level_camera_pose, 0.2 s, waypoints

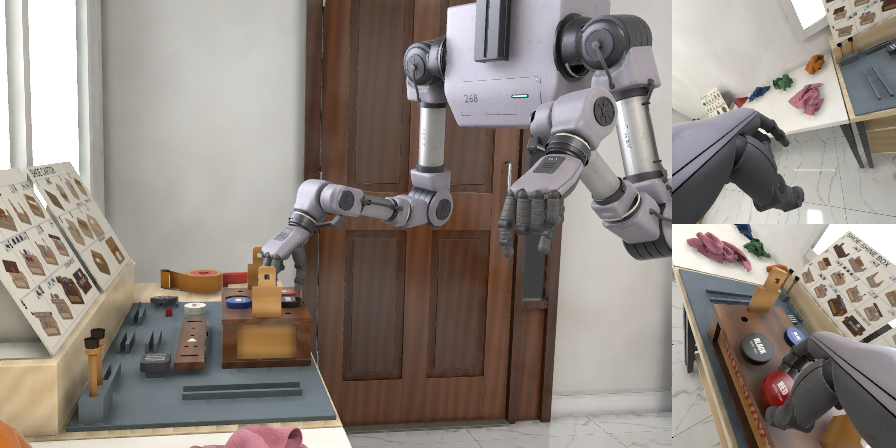R -103 318 1447, 2 100 2, -75 3 -67, 47, tips 15 15 124, 23 76 125, 5 77 125, -12 42 56, -28 39 51. L 285 144 990, 0 100 0, 77 0 63, 38, tips 15 -10 124, 24 -82 125, 5 -44 74, -11 -40 66, -27 -38 59. Base. Camera 438, 0 12 99, 100 -2 0
R474579612502600502425503433047t500500500i500500500m500500500r500500500l500500500 L571536497500600500577500563038t500500500i500500500m500500500r500500500l500500500 B500500500

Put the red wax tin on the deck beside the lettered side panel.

R474579612502600502425503433049t500499500i500502500m500502500 Lt499500500r500500499
